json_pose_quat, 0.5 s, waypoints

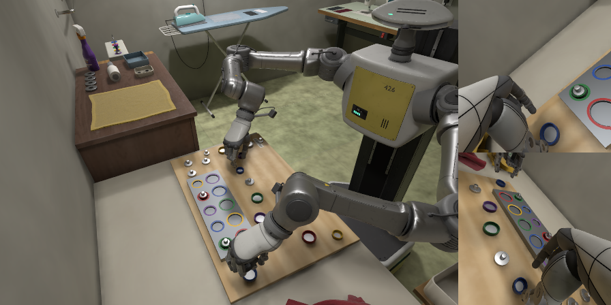R 603 -161 71, 1 0 -100, 94 34 0, 24, tips 14 23 134, 16 79 136, 7 47 80, -11 43 71. L 807 178 71, 0 -1 -100, -97 26 0, 31, tips 13 -18 134, 16 -83 135, 7 -47 80, -11 -43 71. Base. Camera 1003 483 713, -38 -68 -62, -84 53 -7
{"right": {"position": [0.603, -0.161, 0.071], "rotation": [0.003, 0.574, 0.819, 0.001], "gripper": 0.024, "thumb": [0.014, 0.023, 0.134], "index": [0.016, 0.079, 0.136], "middle": [0.007, 0.047, 0.080], "ring": [-0.011, 0.043, 0.071]}, "left": {"position": [0.807, 0.178, 0.071], "rotation": [0.002, 0.607, -0.794, 0.004], "gripper": 0.031, "thumb": [0.013, -0.018, 0.134], "index": [0.016, -0.083, 0.135], "middle": [0.007, -0.047, 0.080], "ring": [-0.011, -0.043, 0.071]}, "base": [0.000, 0.000, 0.000]}

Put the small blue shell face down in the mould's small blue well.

{"right": {"position": [0.603, -0.162, 0.032], "rotation": [-0.002, 0.574, 0.819, -0.002], "gripper": 0.016, "thumb": [0.015, 0.030, 0.134], "index": [0.016, 0.073, 0.136]}, "left": {"position": [0.806, 0.178, 0.071], "index": [0.016, -0.084, 0.135], "middle": [0.006, -0.047, 0.079]}}
